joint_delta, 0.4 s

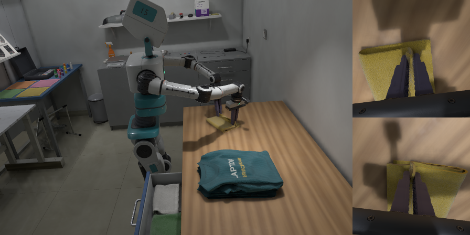R joints 75 9 -87 50 -94 80 103, 564 -61 835, -8 11 -99, -89 -45 2, 7. L joints 77 27 -95 87 79 -71 -1, 494 80 834, 5 -12 -99, 89 46 -1, 10. Torso joints 396. Base. Camera 188 -1645 1697, 0 90 -44, 99 -5 -9

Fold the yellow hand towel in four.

R507480502465504508482540 L505501508491513493482539
